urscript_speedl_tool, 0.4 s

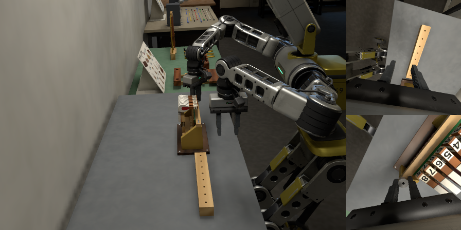R 67 598 1381, 0 100 0, -66 0 -75, 24. L 142 522 945, 0 100 -1, -100 0 1, 42. Base. Camera 1522, -3 43 90, 100 6 0

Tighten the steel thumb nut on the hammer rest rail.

speedl(in_tool([0.000, 0.000, 0.001, -0.01, 0.00, 2.06]), a=5) # right
rq_move(228) # right
speedl(in_tool([0.000, 0.000, 0.000, 0.00, 0.00, 0.00]), a=5) # left
rq_move(158) # left
set_base([0.000, 0.000, 0.000])
